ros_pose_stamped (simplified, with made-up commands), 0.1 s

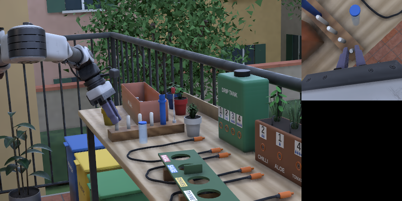R 625 -71 68, 40 -22 -89, -50 -87 -1, 18. Base. Camera 341 -1628 467, 24 95 -21, 96 -26 -5
pose: {position: {x: 0.6250, y: -0.0714, z: 0.0677}, orientation: {x: 0.939, y: -0.251, z: 0.230, w: 0.056}}
gripper: {position: 0.0181}
base: {forward: 0.0000, left: 0.0000, turn_left: 0.000}

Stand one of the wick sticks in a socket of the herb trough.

pose: {position: {x: 0.6249, y: -0.0714, z: 0.0678}, orientation: {x: 0.939, y: -0.251, z: 0.230, w: 0.056}}
gripper: {position: 0.0080}
